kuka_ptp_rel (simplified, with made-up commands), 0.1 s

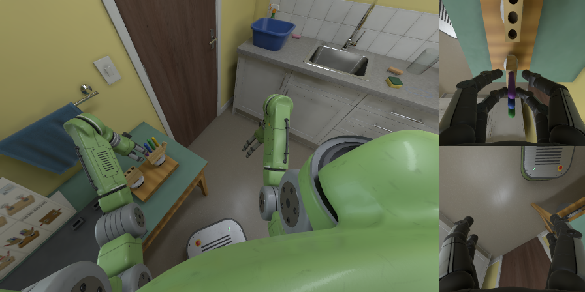R joints 26 -40 92 67 105 165 -11, 381 -342 218, 0 0 -100, 0 100 0, 126, tips 18 -74 147, 18 74 147, -18 74 147, -18 -74 147. L joints 7 -5 64 61 136 146 -25, 552 197 225, 17 -21 -96, 82 57 2, 32, tips 19 24 147, 18 -24 147, -18 -13 147, -18 13 147. Torso joints 736. Base. Camera 98 -25 810, 51 -20 -84, -36 -93 0

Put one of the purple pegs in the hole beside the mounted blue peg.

L: PTP_REL {A1 0.00, A2 0.06, A3 -0.98, A4 0.46, A5 0.71, A6 -0.97, A7 0.63}
L: GRIP(32.0)
